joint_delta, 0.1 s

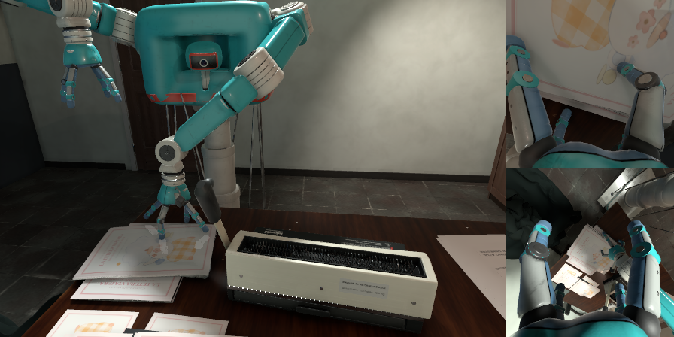R joints 102 64 -92 118 106 -76 -19, 391 -201 1127, 0 0 -100, 0 100 0, 126, tips 0 -73 123, 72 0 123, 0 72 123, -72 0 123. L joints 74 4 -110 67 -104 49 76, 401 -19 780, 10 -5 -99, 97 -22 11, 97, tips 0 57 123, 96 0 109, 0 -54 124, -96 0 109. Torso joints 558. Camera 1138 339 1252, -92 -17 -36, -17 98 -3

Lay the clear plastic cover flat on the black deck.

L502502492516478494527492t500494500i498500502m500506500r502500501
